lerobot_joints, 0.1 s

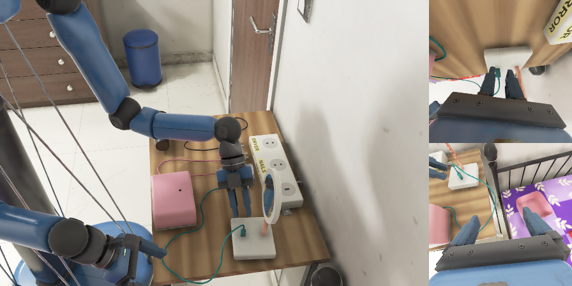R joints 10 -27 131 19 -60 151, 424 -212 97, 72 16 -68, 26 -97 5, 94. L joints -9 14 90 31 -78 -76, 581 20 66, 30 -56 -77, 95 16 26, 25. Torso joints 642. Base. Camera 635 -596 907, -15 71 -69, 98 21 0
{"right_j1.pos": 9.9, "right_j2.pos": -27.0, "right_j3.pos": 131.1, "right_j4.pos": 18.8, "right_j5.pos": -60.2, "right_j6.pos": 151.3, "right_grip.pos": 100, "left_j1.pos": -9.3, "left_j2.pos": 13.7, "left_j3.pos": 89.5, "left_j4.pos": 30.8, "left_j5.pos": -78.5, "left_j6.pos": -75.8, "left_grip.pos": 26, "t1.pos": 642.1, "forward.pos": 0.0, "left.pos": 0.0, "turn_left.pos": 0.0}

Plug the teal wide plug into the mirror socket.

{"right_j1.pos": 9.9, "right_j2.pos": -26.9, "right_j3.pos": 131.1, "right_j4.pos": 18.9, "right_j5.pos": -60.2, "right_j6.pos": 151.3, "right_grip.pos": 100, "left_j1.pos": -10.2, "left_j2.pos": 7.0, "left_j3.pos": 98.5, "left_j4.pos": 22.1, "left_j5.pos": -72.2, "left_j6.pos": -89.6, "left_grip.pos": 26, "t1.pos": 642.1, "forward.pos": 0.0, "left.pos": 0.0, "turn_left.pos": 0.0}
